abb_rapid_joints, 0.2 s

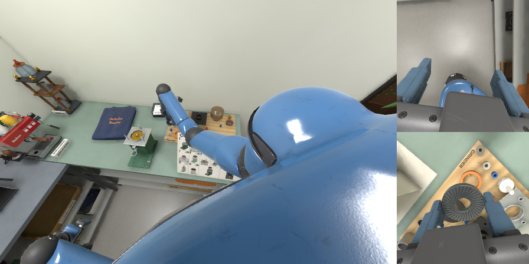R joints 4 41 65 2 -111 -99, 640 -248 1021, -8 4 -100, 99 10 -8, 63. L joints 30 -12 128 0 -96 0, 375 387 977, 29 18 -94, 50 -86 -1, 94. Torso joints 778. Base. Head -38 55. Camera 87 -44 1693, 45 -35 -82, -62 -79 0
T_ROB_R: MoveAbsJ [4.1,40.8,65.4,2.2,-111.1,-99.2], vmax, fine, tool0;
T_ROB_R: g_MoveTo 62.5;
T_ROB_L: MoveAbsJ [29.8,-11.5,127.9,-0.5,-96.4,0.2], vmax, fine, tool0;
T_ROB_L: g_MoveTo 94.0;
Set_torso [777.8];
Set_base [0.0,0.0,0.0];
Set_head [-38.0,55.0];

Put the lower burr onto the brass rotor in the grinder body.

T_ROB_R: MoveAbsJ [-0.5,42.9,65.4,2.4,-112.0,-94.5], vmax, fine, tool0;
T_ROB_R: g_MoveTo 52.8;
T_ROB_L: MoveAbsJ [29.8,-11.5,127.9,-0.4,-96.4,0.1], vmax, fine, tool0;
Set_base [0.0,0.1,0.0];
